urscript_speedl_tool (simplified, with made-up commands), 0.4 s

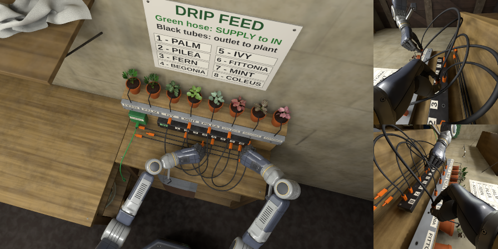R 262 1010 302, 16 57 80, -98 0 19, 1, tips 15 37 124, 16 59 124, 7 45 63, -10 43 56, -22 42 51. L 71 1120 341, 50 49 71, -85 41 33, 1, tips 15 -36 124, 16 -59 125, 7 -45 63, -10 -43 56, -22 -41 51. Base. Camera 1985, 1 93 38, 100 -1 0

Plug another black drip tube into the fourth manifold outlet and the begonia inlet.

right: speedl(in_tool([0.000, 0.000, 0.000, 0.00, 0.00, 0.00]), a=5)
right: rq_move(255)
right: set_thumb([0.000, 0.000, 0.000])
right: set_index([0.000, 0.000, 0.000])
right: set_middle([0.000, 0.000, 0.000])
right: set_ring([0.000, 0.000, 0.000])
right: set_little([0.000, 0.000, 0.000])
left: speedl(in_tool([-0.002, 0.001, 0.005, 0.00, 0.00, 0.00]), a=5)
left: rq_move(254)
left: set_thumb([0.000, 0.000, 0.000])
left: set_index([0.000, 0.000, 0.000])
left: set_middle([0.000, 0.000, 0.000])
left: set_ring([0.000, 0.000, 0.000])
left: set_little([0.000, 0.000, 0.000])
set_base([0.000, 0.000, 0.000])
